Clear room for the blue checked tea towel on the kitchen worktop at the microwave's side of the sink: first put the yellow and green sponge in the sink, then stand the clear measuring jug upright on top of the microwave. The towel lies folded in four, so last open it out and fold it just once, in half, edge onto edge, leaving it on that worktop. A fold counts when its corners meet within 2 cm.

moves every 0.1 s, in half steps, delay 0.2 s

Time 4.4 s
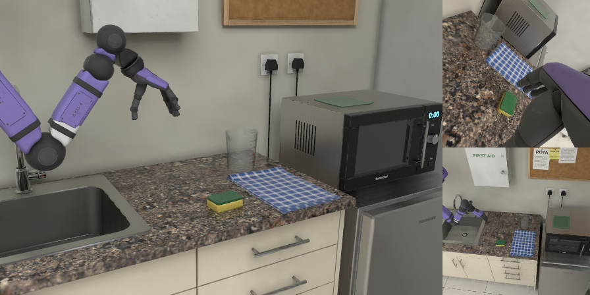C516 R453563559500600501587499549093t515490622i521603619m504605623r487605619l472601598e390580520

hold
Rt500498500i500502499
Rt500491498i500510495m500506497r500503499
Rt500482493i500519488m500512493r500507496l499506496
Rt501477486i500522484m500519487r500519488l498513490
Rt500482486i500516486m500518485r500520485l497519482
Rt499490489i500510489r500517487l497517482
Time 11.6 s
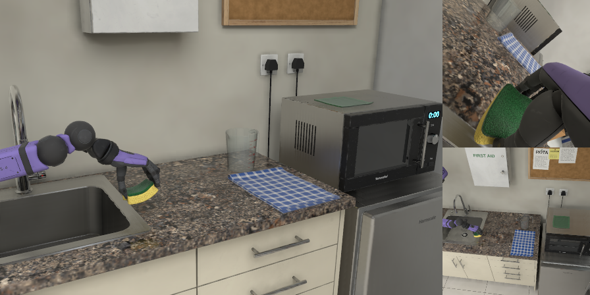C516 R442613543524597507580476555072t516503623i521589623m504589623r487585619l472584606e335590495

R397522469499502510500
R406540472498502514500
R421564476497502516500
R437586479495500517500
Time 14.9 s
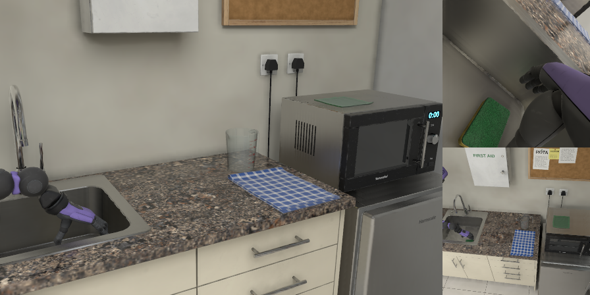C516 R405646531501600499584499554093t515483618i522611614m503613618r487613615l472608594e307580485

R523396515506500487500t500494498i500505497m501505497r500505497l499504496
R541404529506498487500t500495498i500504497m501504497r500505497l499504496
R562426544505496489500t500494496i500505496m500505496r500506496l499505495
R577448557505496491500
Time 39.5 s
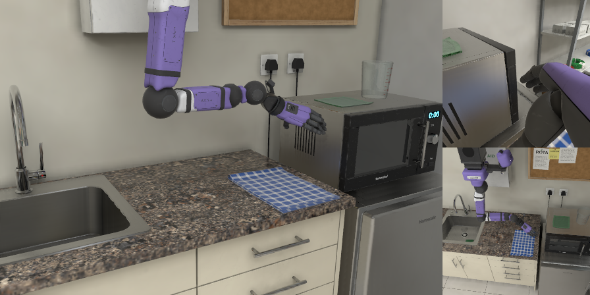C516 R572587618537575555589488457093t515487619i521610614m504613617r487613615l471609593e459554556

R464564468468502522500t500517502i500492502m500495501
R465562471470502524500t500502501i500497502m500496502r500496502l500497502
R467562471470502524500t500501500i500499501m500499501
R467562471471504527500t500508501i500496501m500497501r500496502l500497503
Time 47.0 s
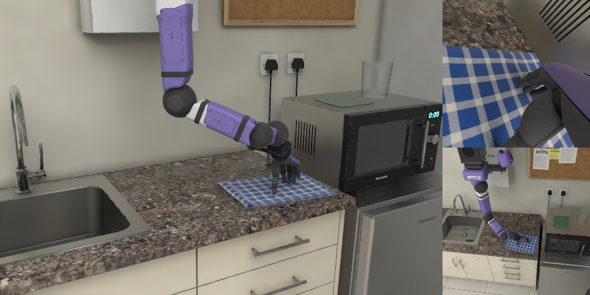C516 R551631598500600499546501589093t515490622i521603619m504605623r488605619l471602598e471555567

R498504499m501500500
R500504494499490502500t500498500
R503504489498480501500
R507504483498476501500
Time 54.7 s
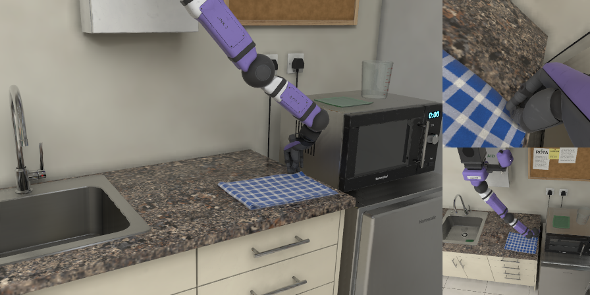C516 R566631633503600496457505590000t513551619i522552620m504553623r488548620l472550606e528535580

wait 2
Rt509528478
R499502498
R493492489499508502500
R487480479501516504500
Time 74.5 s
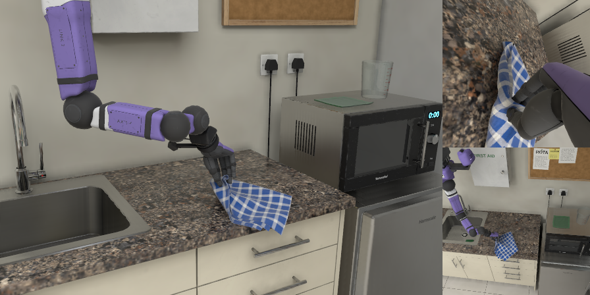C516 R499612551526596489527504596000t516544619i521559622m505558624r488550620l472552606e410555529

B479501500
B490500500
hold
hold
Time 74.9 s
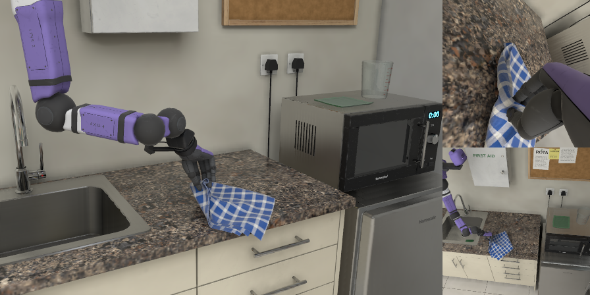C516 R486612544526596489527504596000t516544619i521559622m505558624r488550620l472552606e398555522

hold
hold
hold
R484500504503516503500
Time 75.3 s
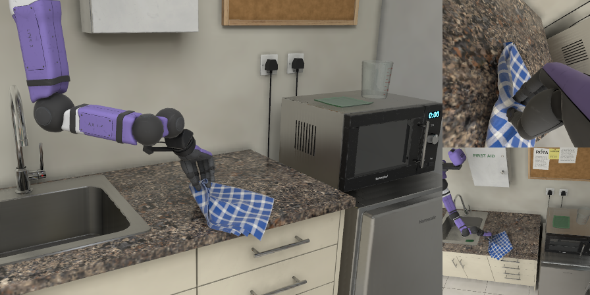C516 R486612544526596489527504596000t516544619i521559622m505558624r488550620l472552606e398555522

R469500507507530504500
R455502511508538507500
R460500509508538507500
R457502510510538507500
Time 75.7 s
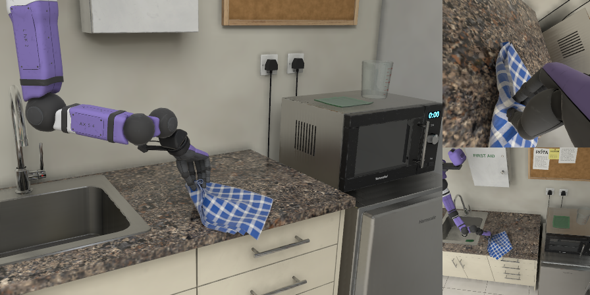C516 R482612545522597489539501592000t516544619i521559622m505558624r488550620l472552606e392555523

R455506511510536507500
R454512515510536509500
R455514518511536512500
R449520522511536514500
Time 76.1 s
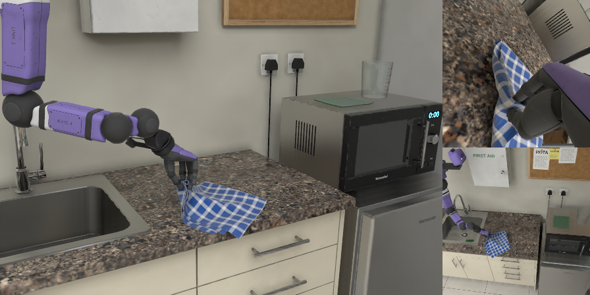C516 R473613547514599491562498578000t516544619i521559622m505558624r488550620l472552606e376554527

R446524526511534514500
R440530532508530515500
R442532535505526512500
R442534539503518509500
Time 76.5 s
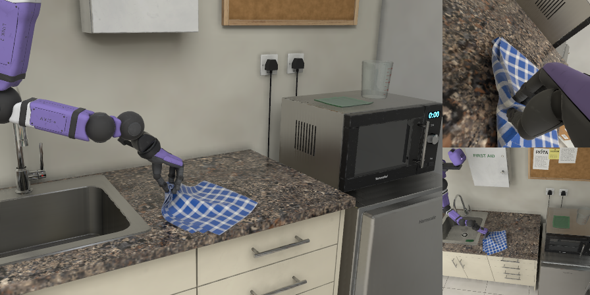C516 R462617552503600497580499560000t516544619i521559622m505558624r488550620l472552606e363550524

R446532540500510506500
R454530542499504504500
R458528544
R460528544498498499500
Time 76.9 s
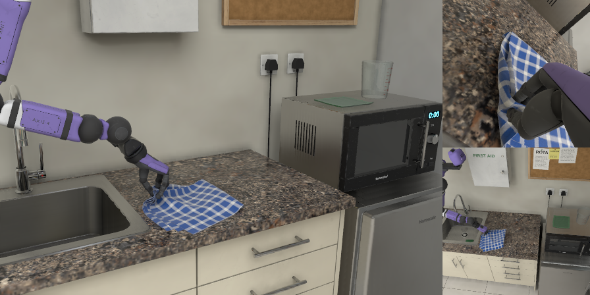C516 R451624561496600499586504551000t516544619i521559622m505558624r488550620l472552606e360548508

R464524543499498498500
R477516529499498498500
R490506512
hold
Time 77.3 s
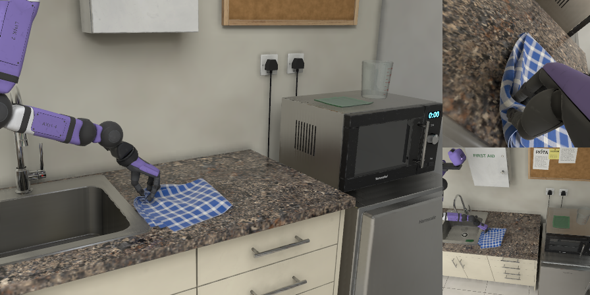C516 R443629569497600498586504552000t516544619i521559622m505558624r488550620l472552606e371548495

hold
hold
R512488489501498502500
R523474478503496503500
R530466471504494501500
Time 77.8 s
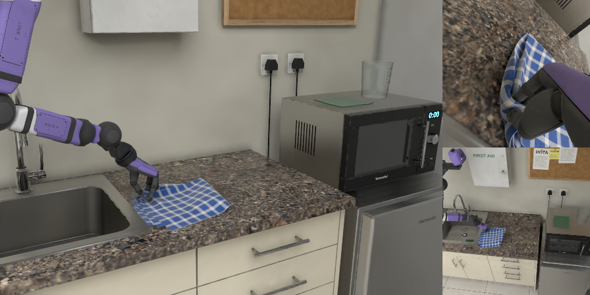C516 R443629570497600498585504552000t516544619i521559622m505558624r488550620l472552606e373548494

R530464469502490499500
R535464469501486496500
R536466469499484496500
R542468473496480493500
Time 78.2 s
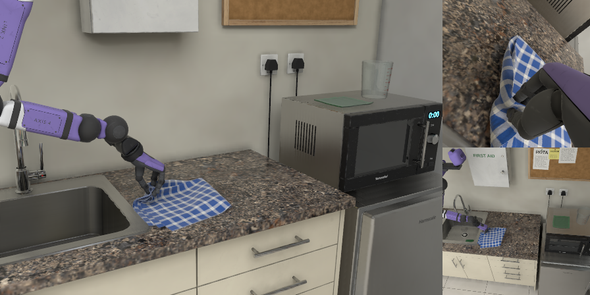C516 R449622564497600500582503557000t516544619i521559622m505558624r488550620l472552606e362548503

R542470473495474490500
R543474475493470488500
R540476479491466487500
R536480486491466489500
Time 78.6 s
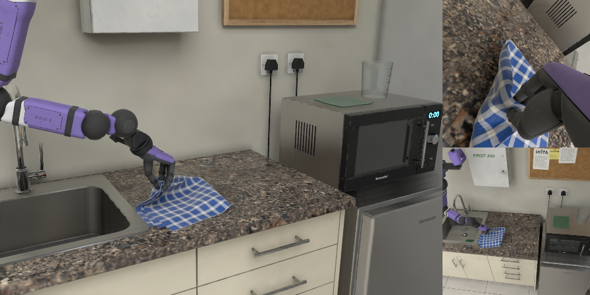C516 R457616558503600496572500569000t516544619i521559622m505558624r488550620l472552606e360549518

R533482489491466489500
R528484490489466488500
R526484489489466486500
R526484489489466488500
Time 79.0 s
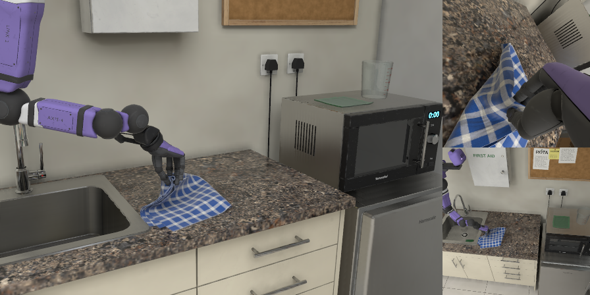C516 R465612554514599491554500584000t516544619i521559622m505558624r488550620l472552606e369552525

R524486490491468489500
R516492494493480494500
hold
R500500500
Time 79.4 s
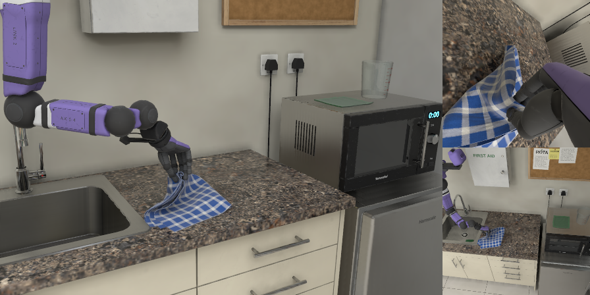C516 R470608552525596488533503594000t517544619i521559622m505558624r488550620l472552606e378554526

hold
R500500500500500500500
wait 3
B503500500
B510500500
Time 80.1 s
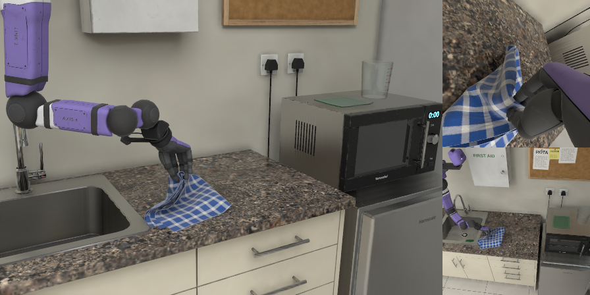C516 R470608552525596488532504595000t517544619i521559622m505558624r488550620l472552606e379554526

B520499500
B532499500
B542500500
B551500500
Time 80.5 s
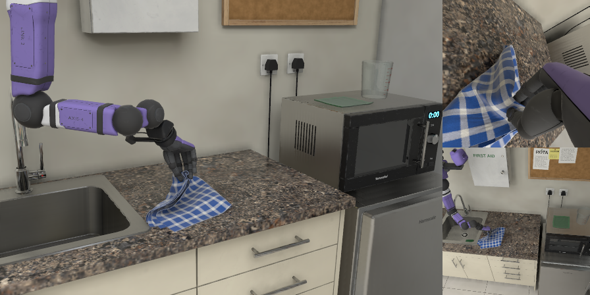C516 R475609554525596488532504595000t517544619i521559622m505558624r488550620l472552606e382554527

B558499500
B565499500
B569499500
B571499500
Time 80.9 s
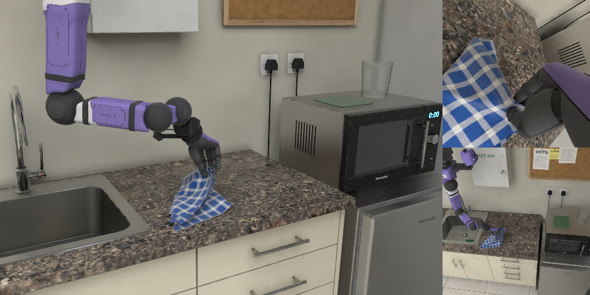C516 R493608565525596488532504595000t517544619i521559622m505558624r488550620l472552606e399554537

B571499500
B570499500
B567499500
B563499500
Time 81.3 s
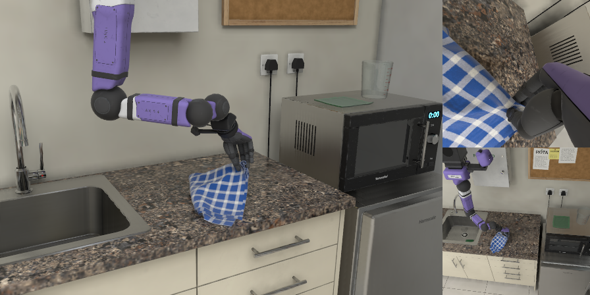C516 R519608579525596488532504595000t517544619i521559622m505558624r488550620l472552606e425554551

B556499500
B548500500
B539500500
B529499500
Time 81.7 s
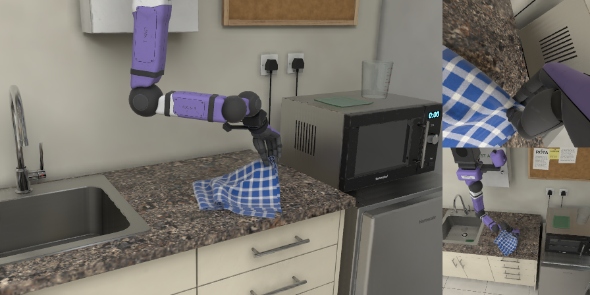C516 R541608592525596488532504595000t517544619i521559622m505558624r488550620l472552606e447554564

B518499500
hold
hold
hold
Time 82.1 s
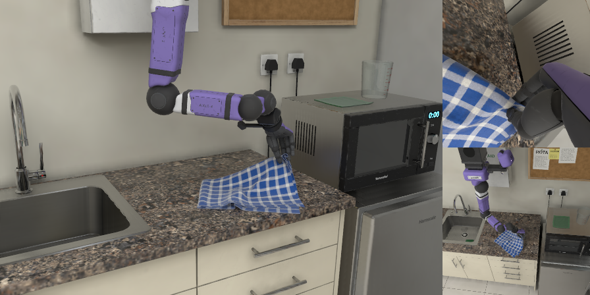C516 R550608597525596488532504595000t517544619i521559622m505558624r488550620l472552606e459554570

hold
hold
hold
R530510492498496499500
R557520490498492499500
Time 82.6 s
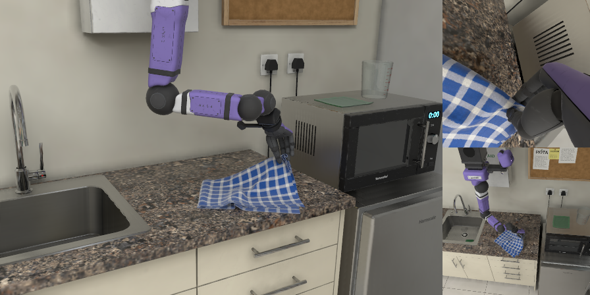C516 R550608597525596488532504595000t517544619i521559622m505558624r488550620l472552606e459554570

R566526511498482499500
R541532544499472504500
R525534564500466506500
R519532568500466506500
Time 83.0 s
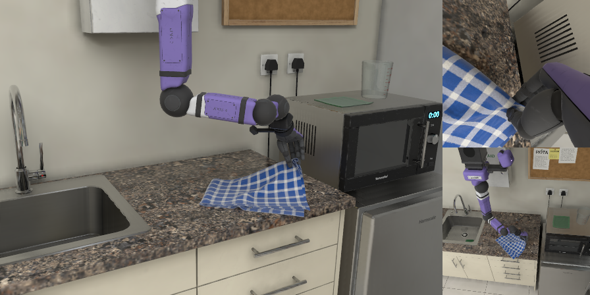C516 R559613598526596489524505597000t517544619i521559622m505558624r488550620l472552606e469555568

R512532571500466506500
R508530569500466508500
R505528566500466513500
R504528564500468515500
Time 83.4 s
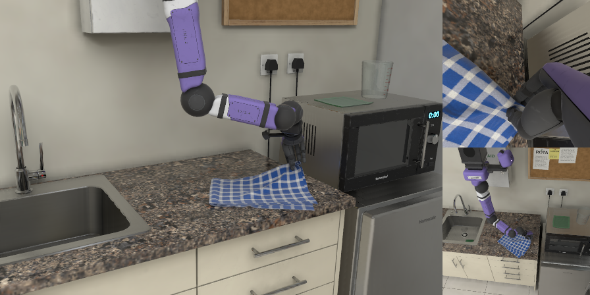C516 R563620612523597494499506600000t517545619i521559622m505558624r488550620l472552606e484555567

R501528561499470516500
R497526558499474518500
R497520551497482522500
R495518544497492522500
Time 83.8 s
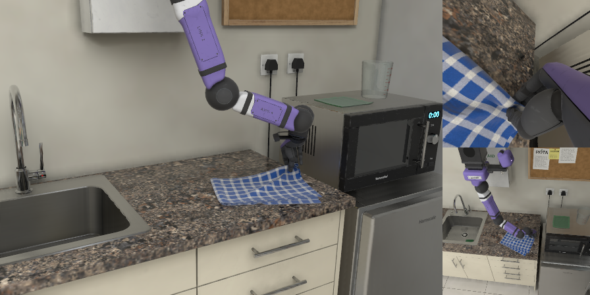C516 R563626625513599498476506597000t517545619i521559622m505557624r488550620l472552606e502551571

R496510526499498516500
hold
hold
hold
